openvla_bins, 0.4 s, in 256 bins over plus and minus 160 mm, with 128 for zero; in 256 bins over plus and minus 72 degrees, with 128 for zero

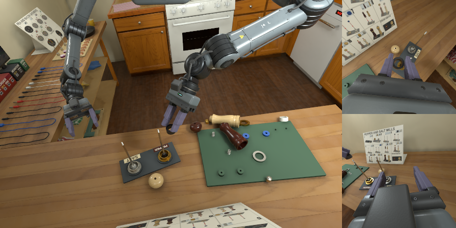R -327 51 700, 47 72 -52, -88 40 -25, 78. L -3 38 619, -42 89 19, -71 -45 55, 32. Base. Camera 686, -11 -69 -71

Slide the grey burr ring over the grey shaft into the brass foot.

128 128 128 128 128 128 212 99 122 131 129 131 132 0 128 128 128
